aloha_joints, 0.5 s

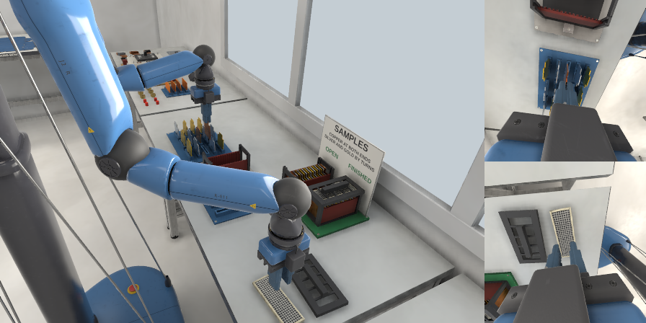R joints 36 6 82 0 -88 47, 395 -447 882, 0 0 -100, -99 -12 0, 20. L joints 0 4 97 0 -102 -90, 463 219 957, 0 0 -100, -100 -1 0, 2. Torso joints 845. Base. Camera 122 -825 1478, 36 76 -54, 91 -41 2
[0.007, 0.078, 1.701, -0.002, -1.778, -1.571, 0.02, 0.633, 0.105, 1.434, 0.001, -1.537, 0.823, 0.22, 0.845, 0.000, 0.000, 0.000]

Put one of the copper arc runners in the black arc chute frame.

[-0.200, 0.263, 1.509, 0.000, -1.775, -1.363, 0.00, 0.633, 0.104, 1.436, 0.001, -1.538, 0.822, 0.22, 0.845, 0.000, 0.000, 0.000]
